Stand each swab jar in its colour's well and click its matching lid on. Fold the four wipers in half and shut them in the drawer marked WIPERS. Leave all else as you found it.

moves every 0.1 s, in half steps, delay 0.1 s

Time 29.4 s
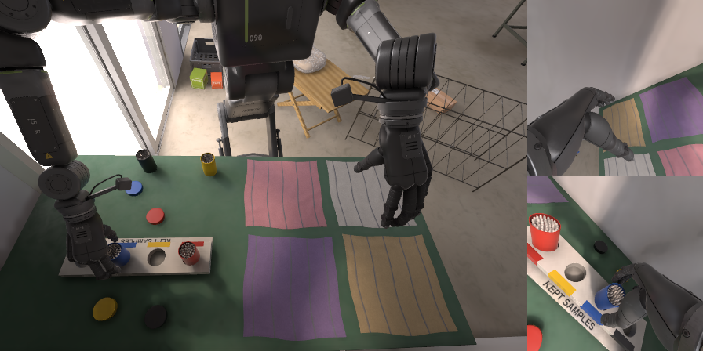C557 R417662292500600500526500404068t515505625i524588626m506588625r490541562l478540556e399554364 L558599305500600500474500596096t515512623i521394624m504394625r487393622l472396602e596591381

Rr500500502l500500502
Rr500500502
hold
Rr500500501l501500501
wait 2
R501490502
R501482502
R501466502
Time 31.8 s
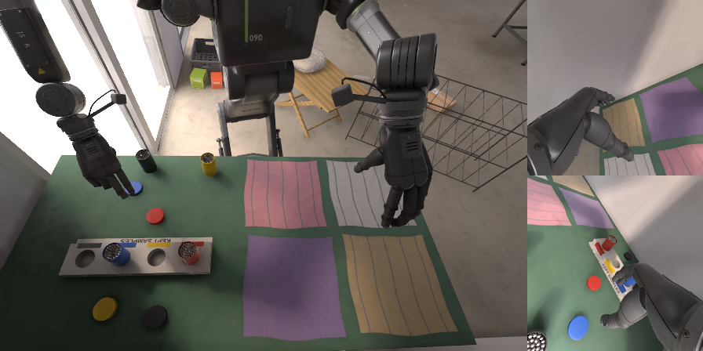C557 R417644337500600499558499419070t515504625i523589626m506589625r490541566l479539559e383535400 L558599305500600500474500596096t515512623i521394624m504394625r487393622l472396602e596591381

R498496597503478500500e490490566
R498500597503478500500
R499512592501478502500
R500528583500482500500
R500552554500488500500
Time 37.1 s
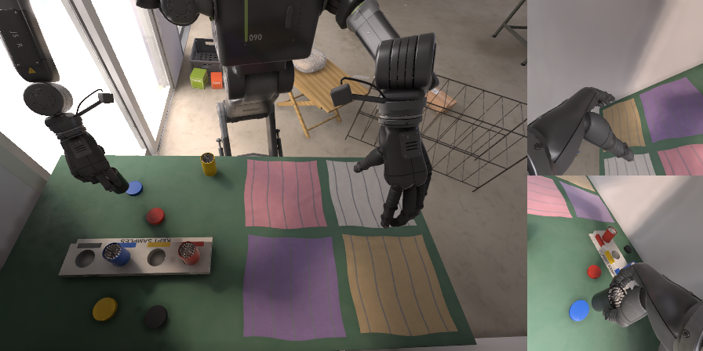C557 R407647336500600501555501417037t515516624i523569625m506568625r490543556l478541551e381537401 L558599305500600500474500596096t515512623i521394624m504394625r487393622l472396602e596591381

R477496409497524500500
R478496410498524501500
R478496410498524501500
R478496410498524501500
R476496411498524501500
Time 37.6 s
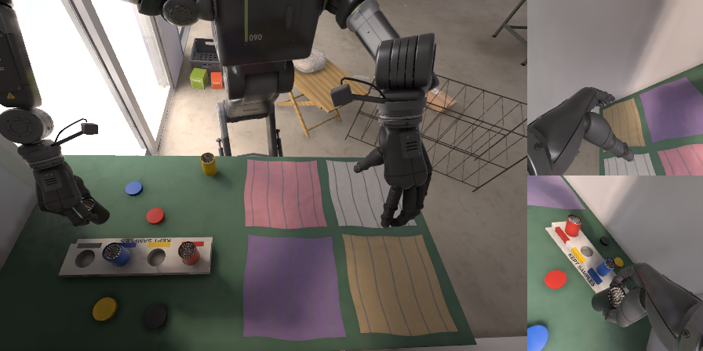C557 R401647313500600500537500407037t515516624i523569625m506568625r490543556l478541551e387540385 L557599305500600500474500596096t515512623i521394624m504394625r487393622l472396602e596591381

R478496415498524501500
R480502421498522501500
R486518446498514501500
R493534473498508501500t500516497i499493499
R497534495
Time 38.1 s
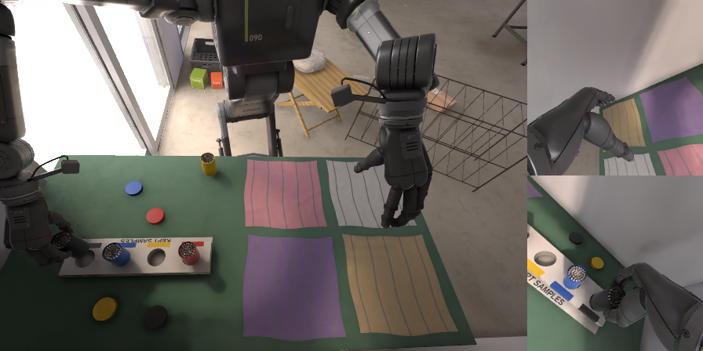C557 R396648292500600501519501402037t515516624i523569625m506568625r490543556l478541551e397545369 L558599305500600500474500596096t515512623i521394624m504394625r487393622l472396602e596591381

R498522501
hold
R502500503
hold
hold
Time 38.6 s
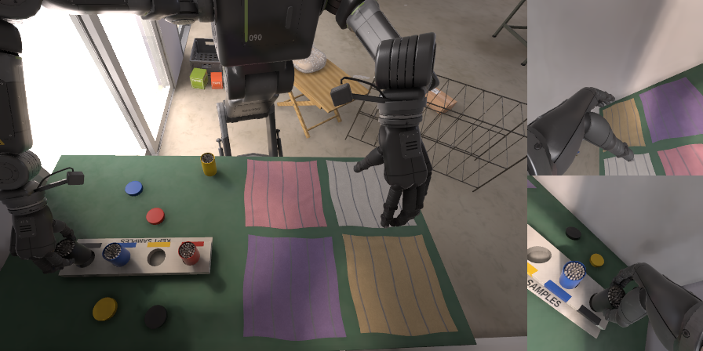C557 R395654291499600500518500402037t515517624i523569625m506569625r490543556l478541551e396550368 L557599305500600500474500596096t515512623i521394624m504394625r487393622l472396602e596591381

hold
hold
R501498502
R501500502
R503504500
R504506502
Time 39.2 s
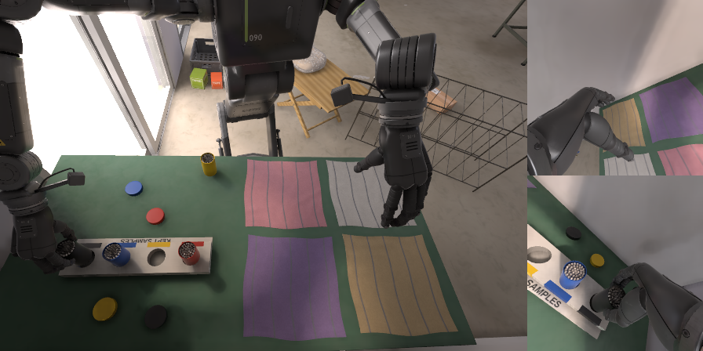C557 R395654291499600500518500402037t515517624i523569625m506569625r490543556l478541551e396550368 L558599305500600500474500596096t515512623i521394624m504394625r487393622l472396602e596591381

R502508503
R502510503
R501512502
R501514502
R501514502
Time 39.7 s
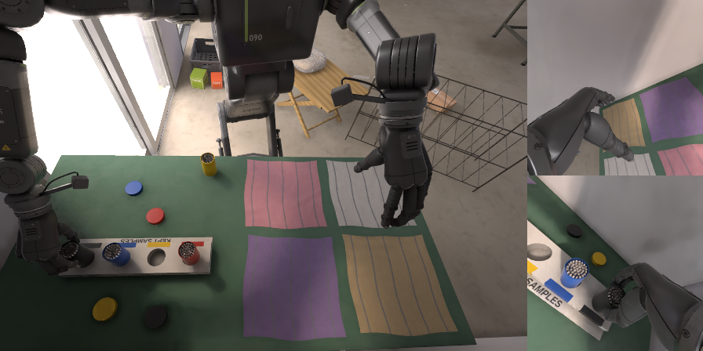C557 R395658291499600500518500402037t515517624i523569625m506569625r490543556l478541551e395553367 L558599305500600500474500596096t515512623i521394624m504394625r487393622l472396602e596591381

R501512504
R502508503
R502506503
R501506502
hold
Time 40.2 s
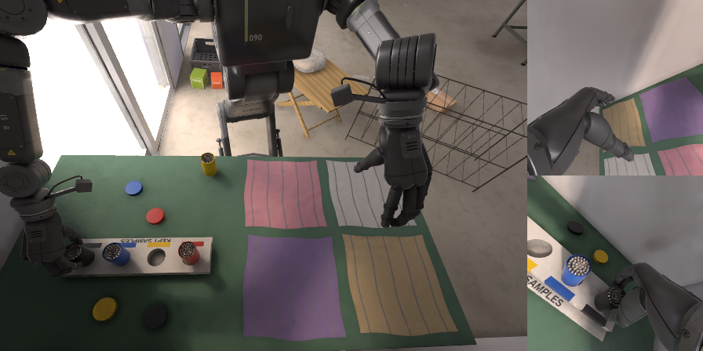C557 R395661291499600500518500402037t515517624i523569625m506569625r490543556l478541551e395556367 L558599305500600500474500596096t515512623i521394624m504394625r487393622l472396602e596591381

hold
R501498504
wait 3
Rt500512499i500495499m500493498
Rt500504500i500498500m500498500
Rt500499500i500501500m500501500
Rt500499500i500502500m500501500
Rt500499500i500502500m500502500
Rt500498500i500502500m500502500
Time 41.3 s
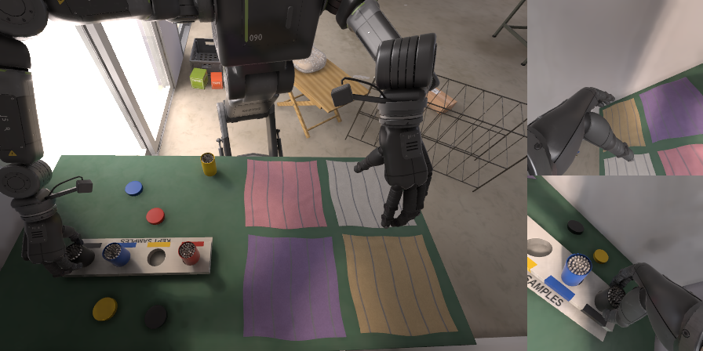C557 R395662291499600500518500402041t515515625i524571626m506570626r490543556l478541551e395557367 L558599305500600500474500596096t515512623i521394624m504394625r487393622l472396602e596591381

Rt500495500i500507500m500507500r500499501l500499501
Rt500491500i500513500m500514500r500497503l500499504
Rt500488500i500515500m500516500r500498506l500499503
Rt500493500l501499506
Rt500499500r500500503l501499504
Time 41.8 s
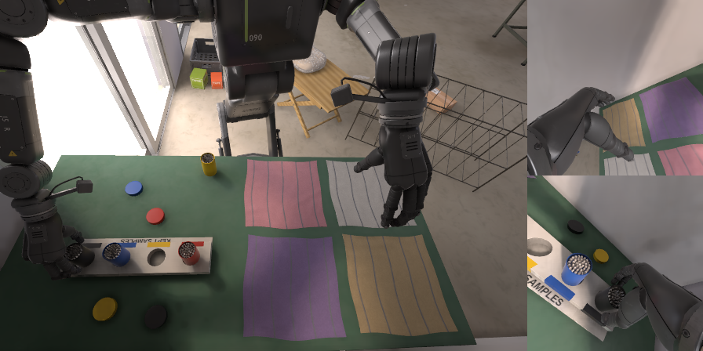C557 R395662291499600500518500402064t515505625i524584626m506584626r490540559l478540554e395557367 L558599305500600500474500596096t515512623i521394624m504394625r487393622l472396602e596591381

Rr500500502l501499504
Rr500500502l500500502
Rr500500502
Rr500500502
Rr500500502
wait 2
R501492502
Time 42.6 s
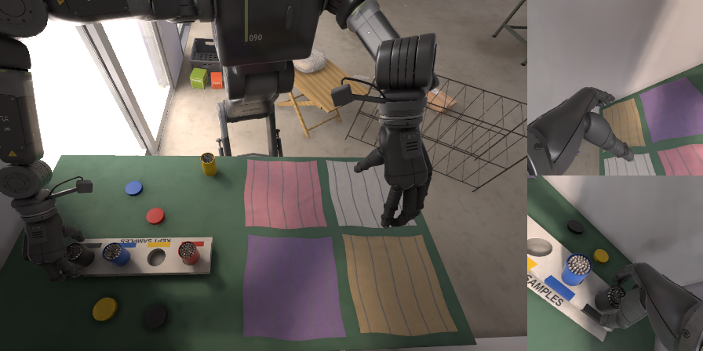C557 R395662291499600500518500402070t515504625i524589626m506589626r490540566l478539559e395557367 L558599305500600500474500596096t515512623i521394624m504394625r487393622l472396602e596591381

R501484502
R502468503
R502454503
R503440505
R509432509500496500500
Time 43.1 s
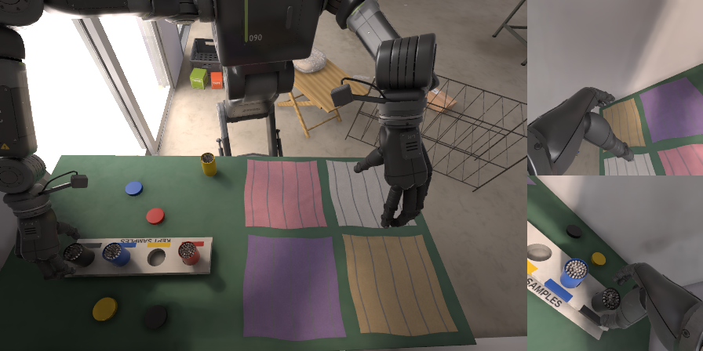C557 R395656291499600500518500402070t515504625i524589626m506589626r490540566l478539559e395552368 L558599305500600500474500596096t515512623i521394624m504394625r487393622l472396602e596591381

R525438529500488500500
R545452549500476500500
R558474567502468499500
R563490571502466499500
R564500572500464500500
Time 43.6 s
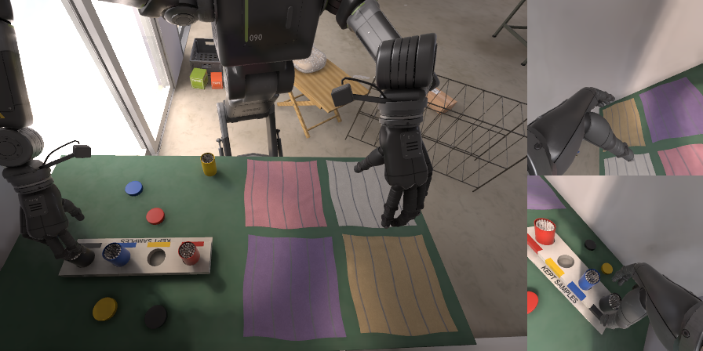C557 R404644301500600500534500406070t515504625i524589626m506589626r490540566l478539559e394540375 L558599305500600500474500596096t515512623i521394624m504394625r487393622l472396602e596591381

R566500571500464500500
R566500571500464500500
R566500571502466499500
R564500572502466499500
R564500572500464500500
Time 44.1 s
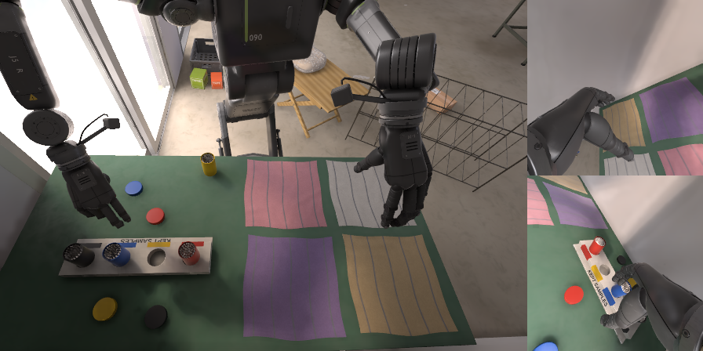C557 R420645318500600499561500420070t515504625i524589626m506589626r490540566l478539559e389538383 L558599305500600500474500596096t515512623i521394624m504394625r487393622l472396602e596591381

R566500571500464500500
R565500574500464500500
R565500574503464500500
R567500573502464499500
R566500571502466499500
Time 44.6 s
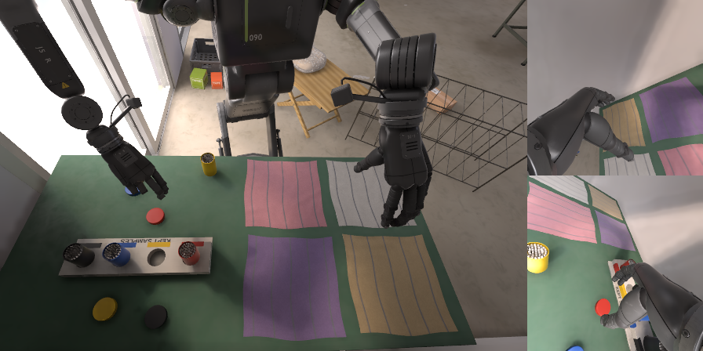C557 R436646335499600500582500443070t515504625i524589626m506589626r490540566l478539559e388536386 L558599305500600500474500596096t515512623i521394624m504394625r487393622l472396602e596591381

R566500571500466500500
R564500572500466500500
R564500572500464500500
R567498573500464500500
R566502571500464500500
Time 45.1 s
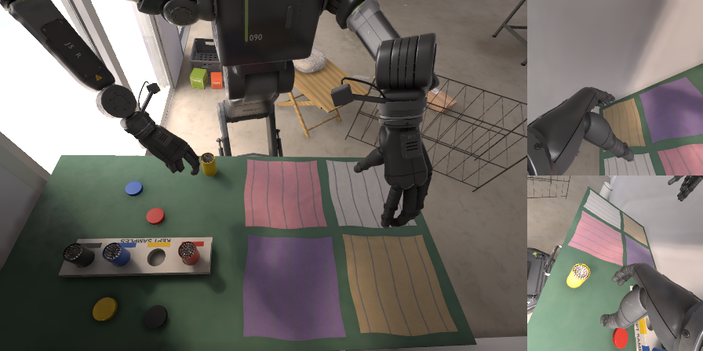C557 R452646353500600499595500470070t515504625i524589626m506589626r490540566l478539559e390535383 L558599305500600500474500596096t515512623i521394624m504394625r487393622l472396602e596591381

R564510570502466499500
R557524563502470499500
R539544544500478500500
R521560522
R506560505
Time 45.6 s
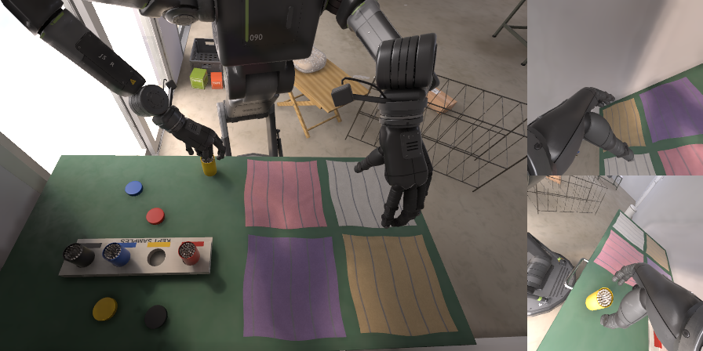C557 R465653367499600500600501494070t515504625i524589626m506589626r490540566l478539559e396540372 L558599305500600500474500596096t515512623i521394624m504394625r487393622l472396602e596591381

R502550503
R500532503
R501520502
hold
R501500502500498500500
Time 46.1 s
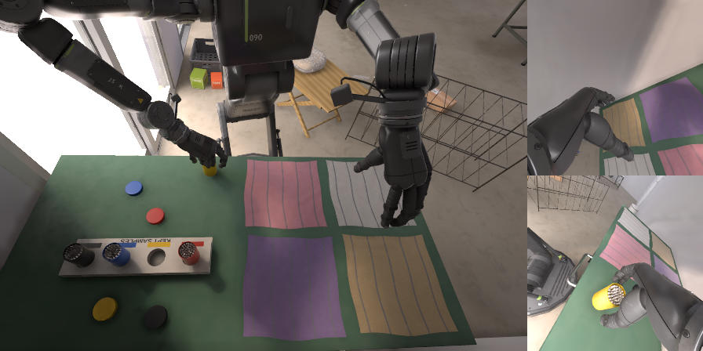C557 R466663367499600500600501494070t515504625i524589626m506589626r490540566l478539559e395553368 L558599305500600500474500596096t515512623i521394624m504394625r487393622l472396602e596591381

hold
hold
hold
Rt500503500i500496500m500495500
hold
Rt500503500i500496500m500495500
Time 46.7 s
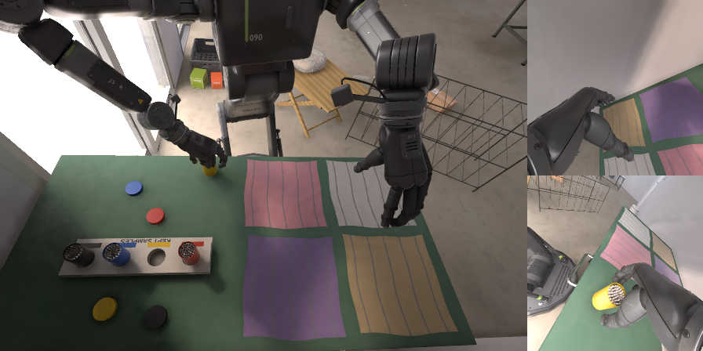C557 R466663367500600500600500495066t515506625i524586626m506586626r490540566l478539559e395553368 L558599305500600500474500596096t515512623i521394624m504394625r487393622l472396602e596591381

Rt500503500i500496500m500495500
Rt500503500i500496500m500495500
Rt500503500i500496500m500494500
Rt500504500i500495500m500494500
Rt500504500i500495500m501494500
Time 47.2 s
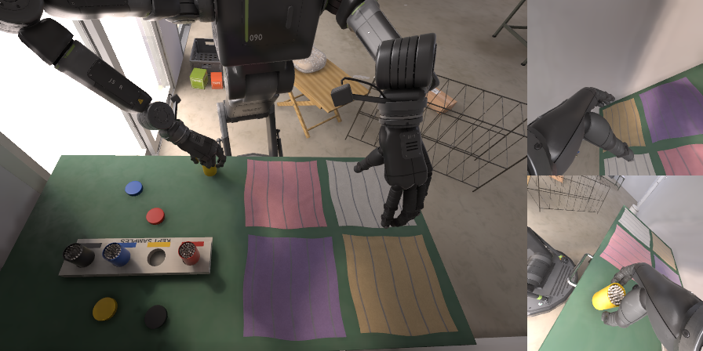C557 R466663367500600500600500495054t515510625i524580626m506578626r490540566l478539559e395553368 L558599305500600500474500596096t515512623i521394624m504394625r487393622l472396602e596591381

Rt500504500i500495500m501494500
Rt500504500i500494500m500494500
Rt500504500i500494500m500494500
Rt500505500i500494500m500494500
Rt500500499i500494500m500499500
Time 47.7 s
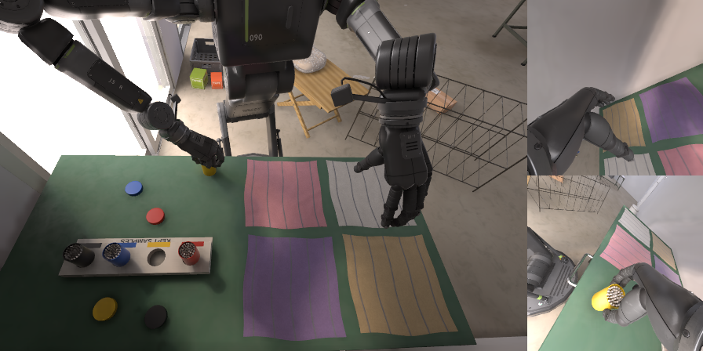C557 R466663367500600500600500495040t515515625i524571626m506569626r490540566l478539559e395553368 L558599305500600500474500596096t515512623i521394624m504394625r487393622l472396602e596591381

Rt500504499i500498499m500497498
Rt501510499i499496499m500495498r500500499l501500499
Rt501516498i499495498m500494497r500500497l501500497
Rt501513499i499495499m500495499
Rt501511499r500500497l501500497
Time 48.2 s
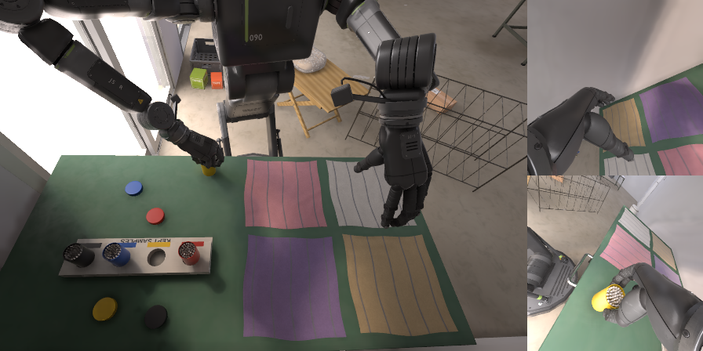C557 R466663367500600500600500495038t515516624i524570625m507568625r490540564l479539558e395553368 L558599305500600500474500596096t515512623i521394624m504394625r487393622l472396602e596591381

Rr500500497
Rm499494498r500500497l500500498
hold
Rr500500497l500500498
R502492503
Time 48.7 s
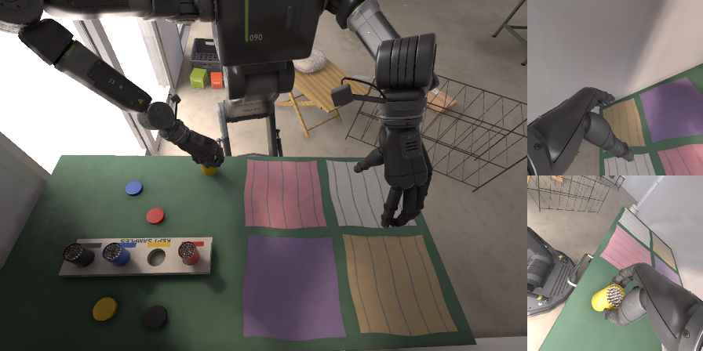C557 R466663367500600500600500495038t515516625i524570626m506568626r490540560l479539554e395553368 L558599305500600500474500596096t515512623i521394624m504394625r487393622l472396602e596591381

R502482503r500501498l500501498
R501466502
R502452499500502500500
R497440485500510500500t500511498r499501499l500501499
R490438468500518500500
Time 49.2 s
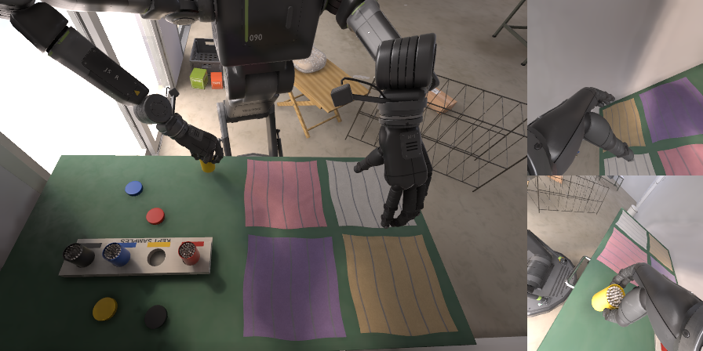C557 R466656366500600500600500494038t515516625i524570626m506568626r490540558l479541552e396547369 L558599305500600500474500596096t515512623i521394624m504394625r487393622l472396602e596591381

R482456447500526500500
R477478433500532500500r500502499l500501499
R474494425500536500500
R473496424500538500500
R475496427500538500500
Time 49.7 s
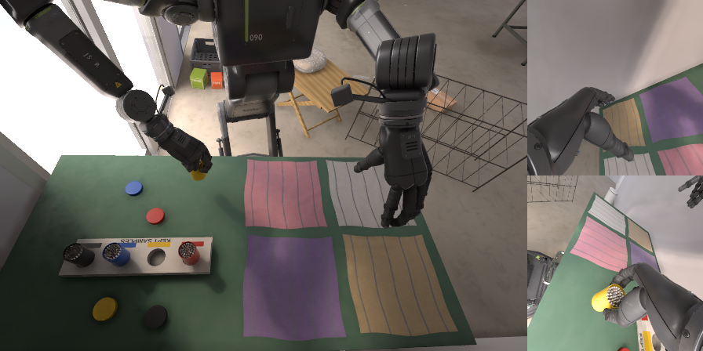C557 R460649351500600500595500469038t515516624i524570626m506568626r490543556l478542551e394539375 L558599305500600500474500596096t515512623i521394624m504394625r487393622l472396602e596591381

R477494426498538501500t500512499i499494499
R477494426498538501500
R475494427498536501500
R475494427498536501500t501513498
R474494425498538501500
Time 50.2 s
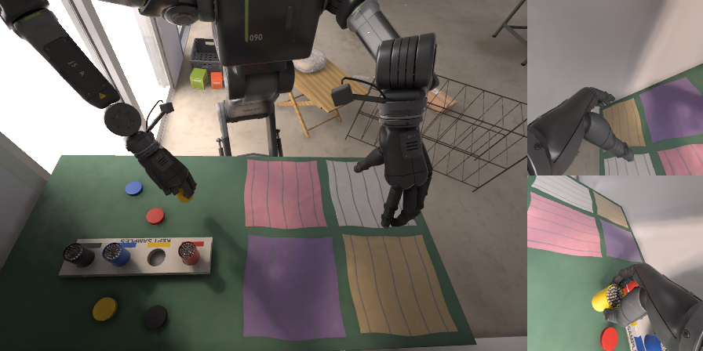C557 R453648332500600500580500440038t514516625i523570626m506568626r490543556l478542551e395539375 L558599305500600500474500596096t515512623i521394624m504394625r487393622l472396602e596591381

R474494425500538500500
R475494427500538500500e524496478
R475494427498538501500i500493498m500494498e529496475
R475494427498536501500t501514498m500493498e530496474
R474494425498536501500e533496471
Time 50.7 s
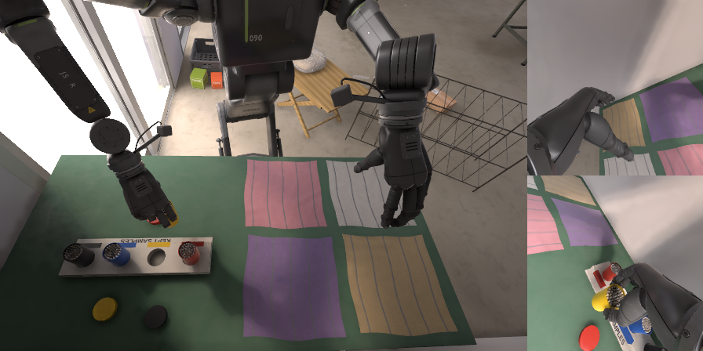C557 R447647313500600500557500418037t514516624i524570625m506568626r490543556l478542551e400538370 L558599305500600500474500596096t515512623i521394624m504394625r487393622l472396602e596591381

R475492424497538500500
R476496429498536501500
R477502433500534500500t501515498
R485518454500524500500
R491534477498514501500i499493498
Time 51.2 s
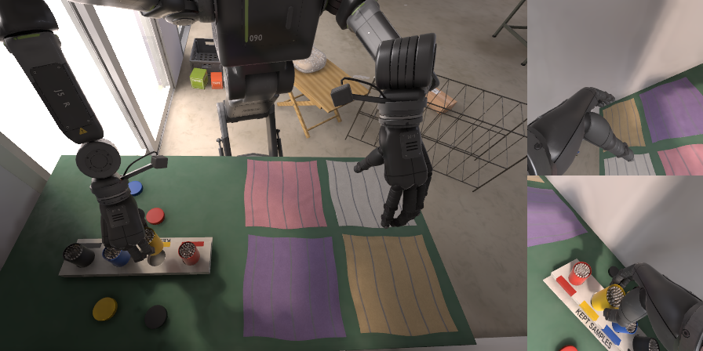C557 R440648295500600501529501404037t514517624i524570625m506568626r490543556l478542551e409538362 L558599305500600500474500596096t515512623i521394624m504394625r487393622l472396602e596591381

R497534495
R498520501
R502508503
hold
hold
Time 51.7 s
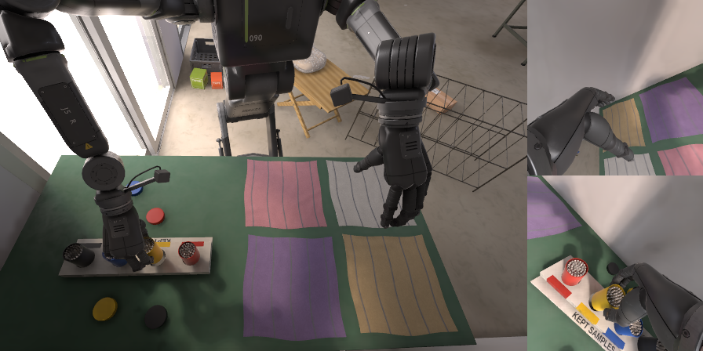C557 R439654293499600500526500403037t514517624i524570625m506568626r490543556l478542551e409544359 L557599305500600500474500596096t515512623i521394624m504394625r487393622l472396602e596591381

hold
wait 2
R502500503
R502502503
R502506503
R501508502
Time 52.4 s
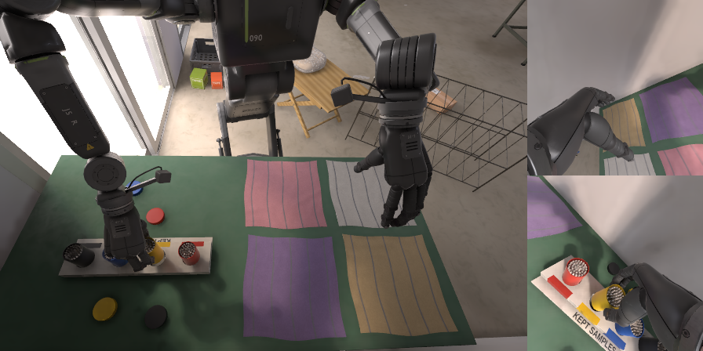C557 R440655293499600500526500403037t514517624i524570625m506568626r490543556l478542551e409545359 L558599305500600500474500596096t515512623i521394624m504394625r487393622l472396602e596591381

R501512502
R501514502
R502514503
R502514503
R502514503
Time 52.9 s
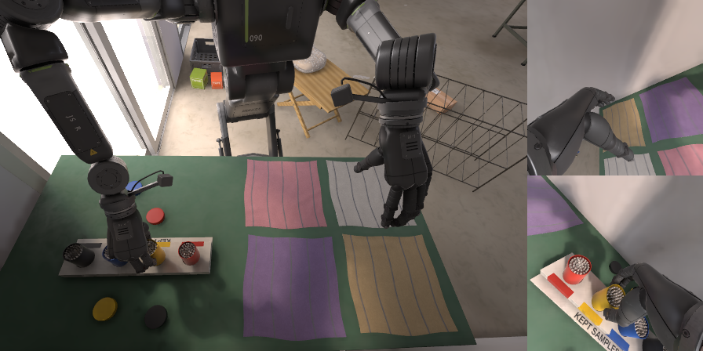C557 R440658293499600500526500403037t514517624i524570625m506568626r490543556l478542551e408549358 L558599305500600500474500596096t515512623i521394624m504394625r487393622l472396602e596591381

R501510502499500498500
R501508502
R501504502
hold
hold
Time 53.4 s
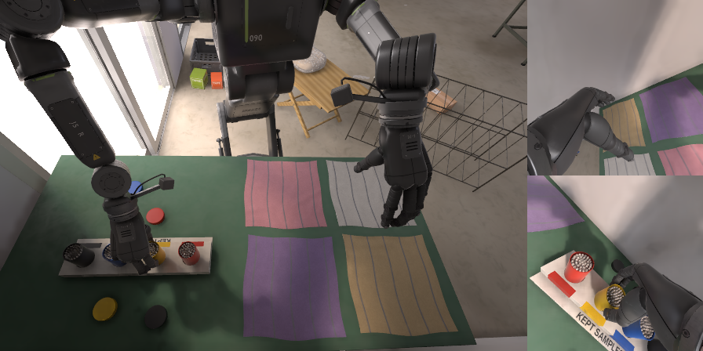C557 R440662293500600500526500403037t514517624i524570625m506568626r490543556l478542551e407552358 L558599305500600500474500596096t515512623i521394624m504394625r487393622l472396602e596591381

hold
Rt501508499i499496500m500496499
Rt499500500i500499500m500499500
Rt500499500i500501500m500501500
Rt500499500i500502500m500502500
Rt500499500i500503500m500503500
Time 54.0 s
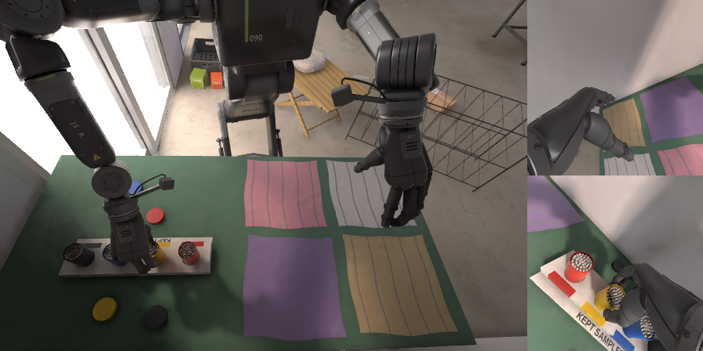C557 R440662293500600500526500403040t514515625i524571625m506569626r490543556l478542551e407552358 L558599305500600500474500596096t515512623i521394624m504394625r487393622l472396602e596591381

Rt500497500i500503500m500503500
R501498502t500493500i500508500m500512500r500500503l500498503
Rt501489500i500513500m500516499r500499504l500499503
Rt501491500i500513500m500515499r500497505l500499503
Rt501496500r500498505l501498504
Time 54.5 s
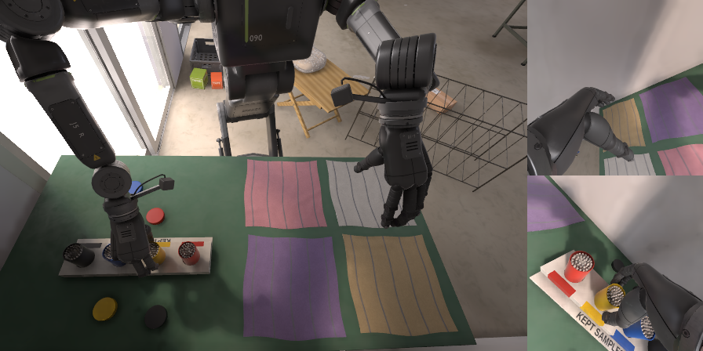C557 R440662293500600500526500403058t514508625i524581626m506581626r490542559l478541553e407553358 L558599305500600500474500596096t515512623i521394624m504394625r487393622l472396602e596591381

Rr500500504
Rr500501503l501499503
Rr500500502
Rl500500502
Rr500499501
hold
Rr500500501
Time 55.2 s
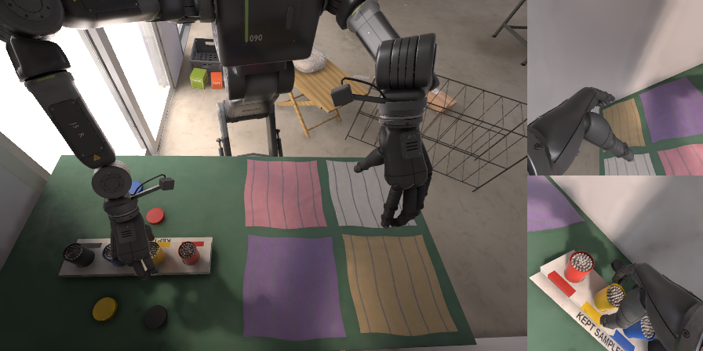C557 R440662293500600500526500403070t515504625i524588625m506589625r490540566l478539559e407552358 L558599305500600500474500596096t515512623i521394624m504394625r487393622l472396602e596591381

Rt500498500i500504500m500503500
R501492504
R501484504t500498500
R501472502
R501458502
R502444503
R502430506
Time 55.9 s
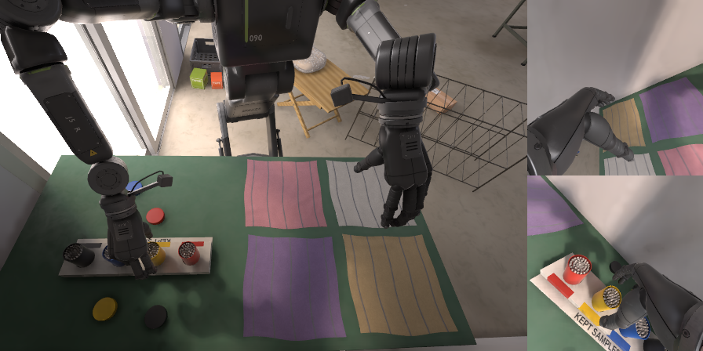C557 R440657293500600500526500403076t515502625i524592625m506592625r490540566l478539559e408548359 L558599305500600500474500596096t515512623i521394624m504394625r487393622l472396602e596591381

R497422520
R491420536
R485432558
R481444573
R478454582e475450562
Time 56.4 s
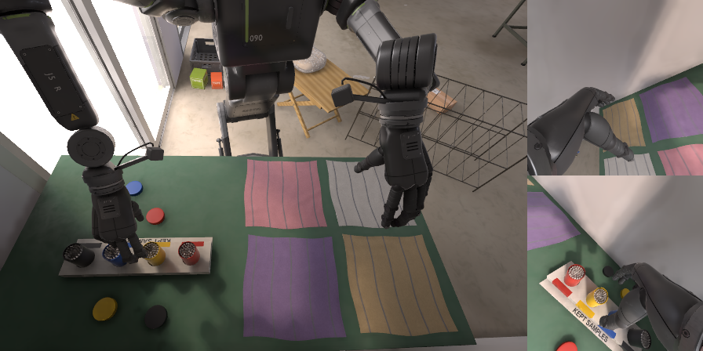C557 R438640299500600499526499403076t515502625i524592625m506592625r490540566l478539559e408532367 L558599305500600500474500596096t515512623i521394624m504394625r487393622l472396602e596591381

R478458582e476452563
R480464578e478460562
R483470569e480468558
R486476556e488474548
R490478544e493478539
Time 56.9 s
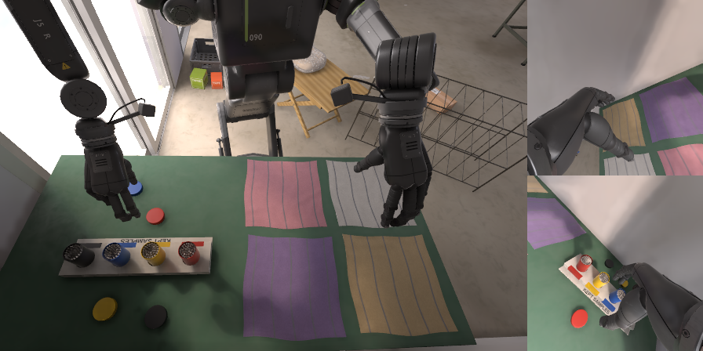C557 R433630318500600499526499403076t515502625i524592625m506592625r490540566l478539559e401522383 L558599305500600500474500596096t515512623i521394624m504394625r487393622l472396602e596591381

R495484531e497486527
R497490520e499490516
R498494511e502494506
Re501498502
hold
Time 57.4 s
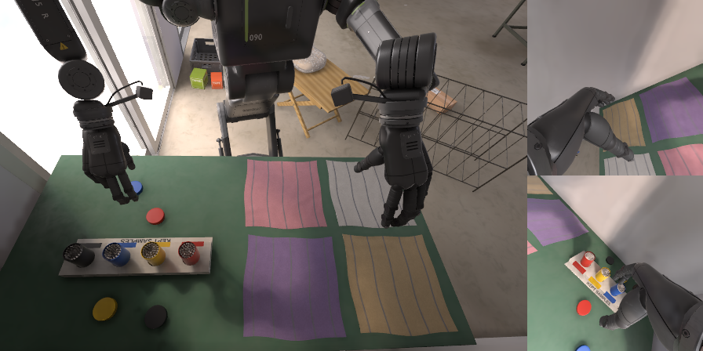C557 R431627325500600499526499403076t515502625i524592625m506592625r490540566l478539559e399518390 L558599305500600500474500596096t515512623i521394624m504394625r487393622l472396602e596591381

hold
hold
R501500502 L502500503
R501510502e494518502 L502510503e490520497
R501524502e489536505 L502526503e487542495
R502540503e487552507 L500542503e484560494
